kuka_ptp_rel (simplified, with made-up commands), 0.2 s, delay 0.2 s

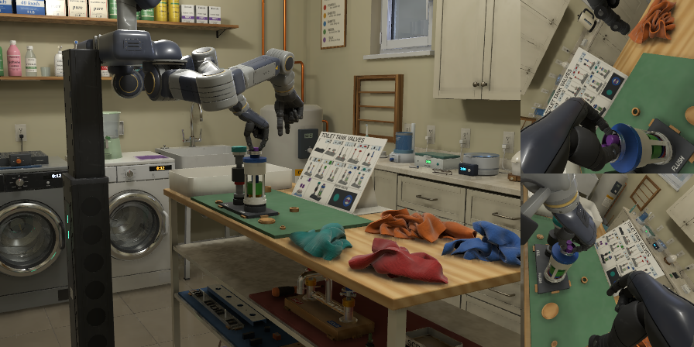R joints 80 87 -75 105 104 -71 -21, 439 -283 316, 0 0 -100, 71 70 0, 46, tips 15 5 124, 15 89 126, 6 43 74, -10 40 66, -21 39 60. L joints -9 104 -107 92 65 -83 84, 440 -94 249, 7 25 -97, -96 27 0, 7, tips 15 -30 124, 16 -60 125, 7 -45 63, -10 -43 56, -22 -42 51. Torso joints 704. Base. Camera -468 -1840 451, 46 87 -15, 88 -47 0

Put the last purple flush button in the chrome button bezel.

R: PTP_REL {A1 0.01, A2 -0.11, A3 -0.12, A4 -0.01, A5 -0.10, A6 0.07, A7 -0.07}
L: PTP_REL {A1 -0.06, A2 0.99, A3 -0.16, A4 -1.83, A5 1.20, A6 0.94, A7 -1.84}
L: GRIP(15.8)
L: SET_thumb({thumb_x -0.1, thumb_y 2.7, thumb_z -0.1})
L: SET_index({index_x -1.0, index_y -4.0, index_z 0.0})
L: SET_middle({middle_x 0.0, middle_y 2.1, middle_z 4.0})
L: SET_ring({ring_x 0.1, ring_y 2.3, ring_z 4.3})
SET_torso({t1 0.8})
